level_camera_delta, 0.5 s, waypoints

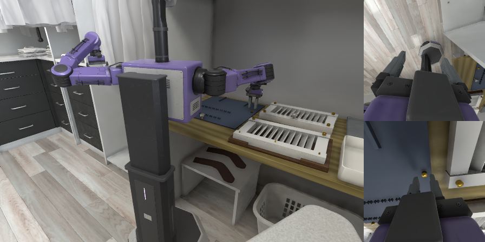R 475 471 1302, 0 100 0, 79 0 -61, 29. L -523 238 1273, 0 100 0, 92 0 39, 94. Base. Camera 528, -1 40 92, 100 2 0

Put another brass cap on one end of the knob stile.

R500534501500500500500 L500500500 B500500500
